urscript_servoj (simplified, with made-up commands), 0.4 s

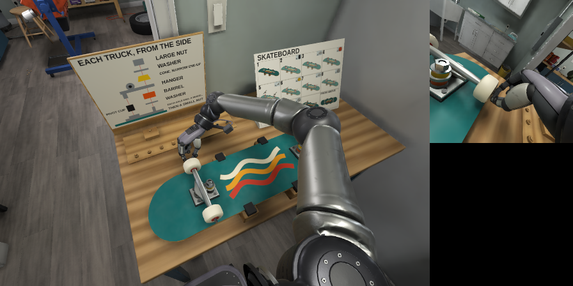R joints 89 47 72 76 -29 -72 -75, 470 -105 107, -34 22 -91, 2 97 22, 2, tips 13 29 104, 14 49 105, 5 37 60, -8 34 53. Torso joints 791. Base. Head -25 52. Camera 119 -34 637, 56 -26 -79, -42 -91 0
servoj([1.5577, 0.8146, 1.2551, 1.3260, -0.5131, -1.2513, -1.3003])
rq_move(249)
set_thumb([0.013, 0.029, 0.104])
set_index([0.014, 0.049, 0.105])
set_middle([0.005, 0.037, 0.060])
set_ring([-0.008, 0.034, 0.053])
set_torso([0.791])
set_base([0.000, 0.000, 0.0000])
set_head([-0.4350, 0.9058])

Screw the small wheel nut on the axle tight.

servoj([1.8441, 0.5411, 0.9767, 1.3963, -0.8616, -1.2603, -0.7803])
rq_move(255)
set_thumb([0.014, 0.038, 0.100])
set_index([0.015, 0.038, 0.102])
set_middle([0.005, 0.037, 0.056])
set_ring([-0.008, 0.034, 0.051])
set_base([0.000, 0.000, -0.0001])
